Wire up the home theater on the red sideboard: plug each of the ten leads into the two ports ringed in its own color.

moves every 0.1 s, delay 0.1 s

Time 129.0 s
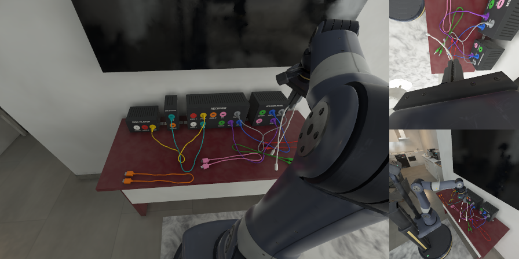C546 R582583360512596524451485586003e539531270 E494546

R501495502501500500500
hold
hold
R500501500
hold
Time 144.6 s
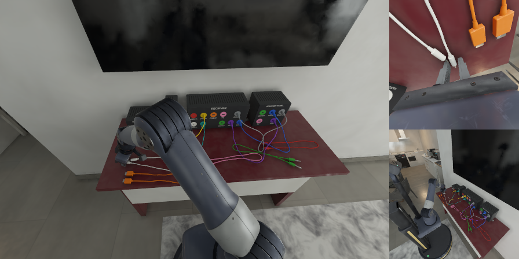C546 R415669354463593506484500401022e485561309 E494546

R505500499
hold
hold
R502501499
R503501499
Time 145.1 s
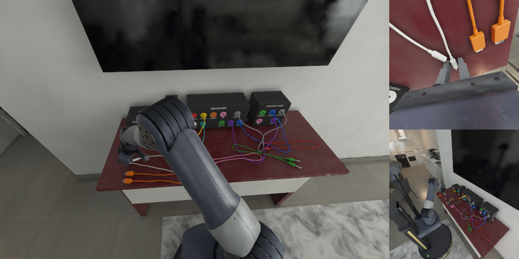C546 R416669354463593506484500401022e485561309 E494546

hold
hold
hold
R502500499500500500478
hold
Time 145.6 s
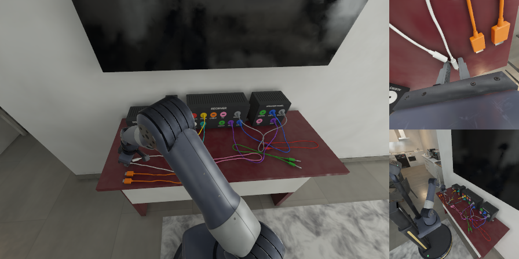C546 R417670354463593506484500401022e486561309 E494546

R501500500
hold
hold
hold
hold
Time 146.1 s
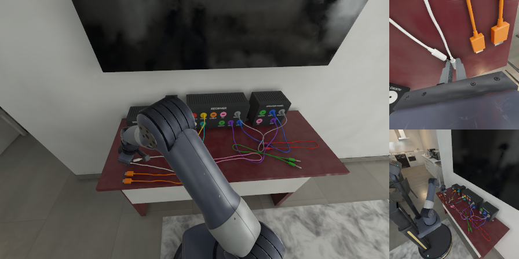C546 R417669354463593506484500401011e486561309 E494546

hold
R502491500
R503479501
R507467503501503500500
R511459504500506500500
R515452506500511500500
R519450509500515500500
